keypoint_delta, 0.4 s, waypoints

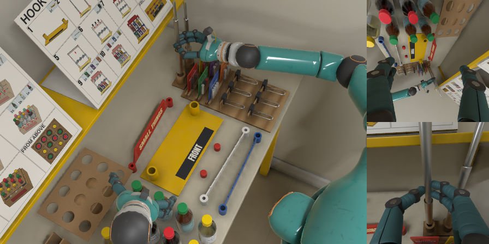R -73 997 913, -86 21 46, 47 -1 88, 8, tips 0 -13 145, 12 13 146, -12 12 146. L -151 905 376, -6 76 64, -87 -35 34, 126, tips 0 75 145, 12 -74 147, -12 -74 147. Base. Camera 1208, -5 85 53, 100 6 0

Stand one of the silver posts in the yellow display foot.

R490460440504500507496500493t500523487i500481492m500482492 L499501501502499500501500498 B500500500
